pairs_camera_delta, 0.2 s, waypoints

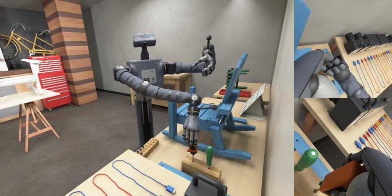R 246 227 755, 2 96 28, -36 27 -89, 36, tips 16 21 124, 22 72 126, 5 73 125, -13 64 121, -27 68 109. L 306 -175 850, -82 55 -19, -52 -54 66, 63, tips 15 -8 124, 21 -86 125, 4 -86 126, -13 -87 122, -26 -82 111. Base. Camera 664, -7 -95 -30

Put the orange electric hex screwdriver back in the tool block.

R: position x=+1 y=+14 z=+5 grip=-15 thumb thumb_x=+2 thumb_y=+28 thumb_z=-8 index index_x=-1 index_y=-17 index_z=-4 middle middle_x=+0 middle_y=-10 middle_z=-2 ring ring_x=+1 ring_y=+0 ring_z=+0 little little_x=+0 little_y=+0 little_z=+0 | L: position x=+0 y=+0 z=+0 grip=+1 thumb thumb_x=+0 thumb_y=+0 thumb_z=+0 index index_x=+0 index_y=+0 index_z=+0 middle middle_x=+0 middle_y=+0 middle_z=+0 ring ring_x=+0 ring_y=+1 ring_z=+0 little little_x=-1 little_y=-3 little_z=-1 | base forward=+0 left=+0 turn_left=+0.0
